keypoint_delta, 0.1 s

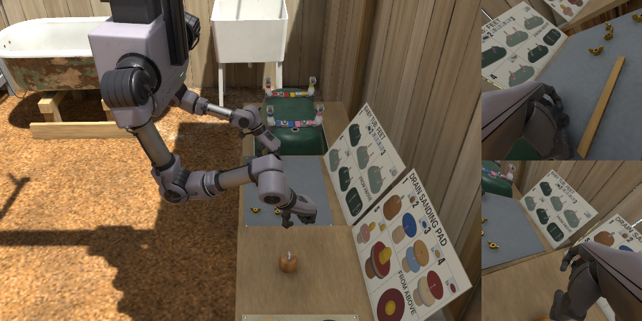R 149 943 926, 0 100 0, 88 0 48, 20, tips 15 22 108, 23 71 109, 5 44 74, -11 40 66, -27 38 59. L 92 1113 1454, 0 100 0, -86 -1 52, 21, tips 16 -22 108, 23 -72 110, 5 -43 74, -11 -40 66, -27 -38 60. Base. Camera 1111, -2 60 80, 100 3 0

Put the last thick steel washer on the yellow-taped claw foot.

R500500500504500503496500498t500500500i500499500m500500500r500500500l500500500 L501502500496499504503500499t500500500i500501500m500500500r500500500l500500500
